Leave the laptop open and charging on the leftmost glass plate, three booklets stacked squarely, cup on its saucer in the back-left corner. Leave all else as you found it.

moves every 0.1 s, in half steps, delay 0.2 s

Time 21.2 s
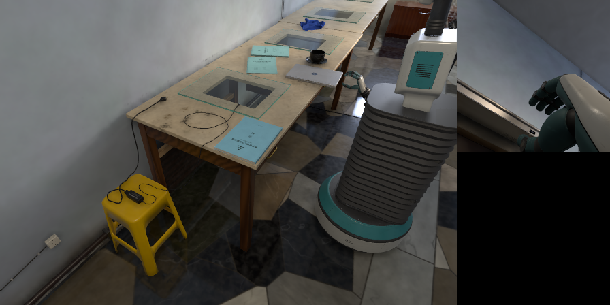C540 R679698661413499548501400500046t515517624i521578626m504578625r488578621l472580609e766681591

R500498500
R497498502t500505500i500495500m500495500r500495500l500496500
R480498510
R462496519i500497500m500499500l500496500
R454496524t502520496i500490498m500495499
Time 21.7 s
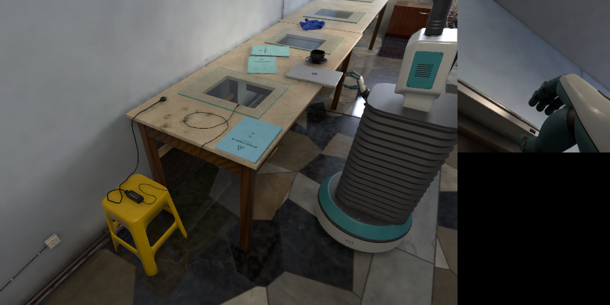C540 R678698662412500548500400500039t515520624i521574626m504574625r488575622l472577609e765681591

R450496526t501508498i500495499m500497499r500499500
R450498526t500497500i500501500m500499500
R449496525t499489502i500505501
R451498524
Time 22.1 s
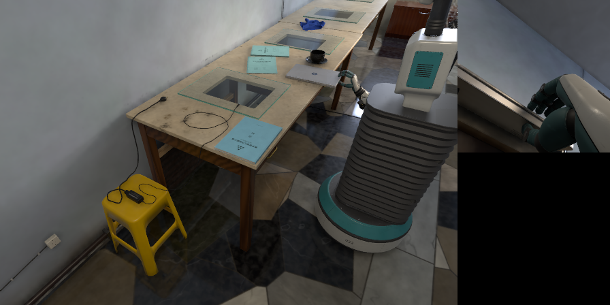C540 R669698666412499548500400500023t516531622i521567624m504571625r488573622l472575609e759684593

R454498522
R472496515
R489496505
hold
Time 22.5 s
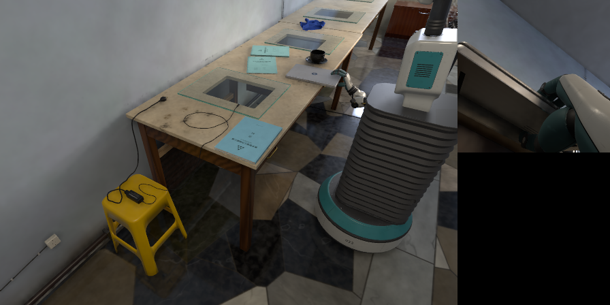C540 R660698671412499548501400500036t515521624i521572625m504573625r488573622l472575609e749688596

Rt500505500i500495500m500495500r500495500l500496500
hold
Rt500505500i500495500m500495500r500495500l500495500
Rt500504500i500495500m500495500r500495500l500495500
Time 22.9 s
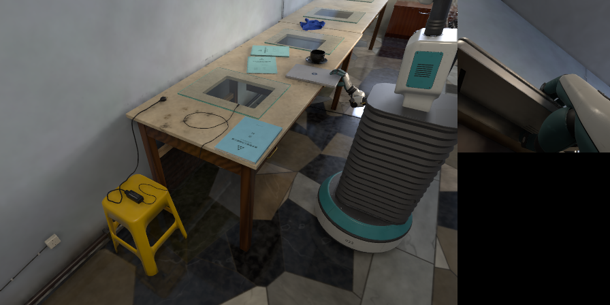C540 R660698671412500548500400500032t515523624i521570625m504570625r488570622l472573609e747688597

Rt500504500i500495500m500495500r500495500l500495500
Rt500504500i500495500m500495500r500495500l500495500
Rt500504500i500495500m500495500r500495500l500494500
Rt500504500i500495500m500495500r500495500l500494500
